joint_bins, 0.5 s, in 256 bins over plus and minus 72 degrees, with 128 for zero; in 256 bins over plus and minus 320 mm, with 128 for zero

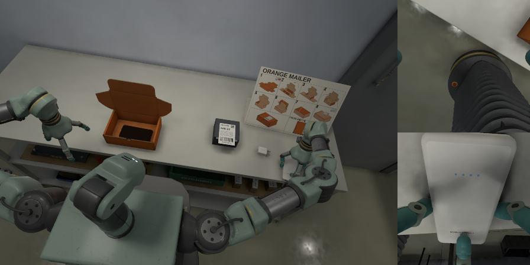R joints 93 64 -114 56 -114 111 -100, 414 -604 823, -31 3 -95, -57 -81 16, 59, tips 0 -45 146, 35 26 146, -21 12 143. L joints 114 76 -104 134 -116 113 -10, 329 343 949, 0 0 -100, 86 -51 0, 142, tips 0 83 146, 71 -41 146, -70 -40 146. Torso joints 301. Base. Camera -68 -142 1754, 55 -1 -84, 12 -99 9

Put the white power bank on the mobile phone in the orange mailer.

138 129 125 130 123 137 124 79 128 128 128 128 127 128 128 128 128 128 128 128 128 128 128 128 255 128 128 128 128 128 128 128 128 128 128 128 128 128
